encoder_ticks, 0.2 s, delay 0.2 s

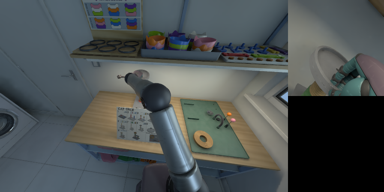R joints -37 45 -8 66 113 -33 -93, 741 305 374, 44 -6 -90, 89 -9 44, 1, tips 13 38 125, 21 55 126, 1 53 125, -10 43 56, -22 41 51. Torso joints 771. Base. Camera 25 165 861, 72 8 -69, 11 -99 0
1629,2562,1962,2795,3336,1669,988,1,13,38,125,21,55,126,1,53,125,-10,43,56,-22,41,51,771,0,0,2048

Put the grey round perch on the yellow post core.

1655,2570,2002,2764,3379,1640,913,0,15,71,109,20,34,116,5,39,116,-10,43,56,-21,41,51,771,0,0,2048
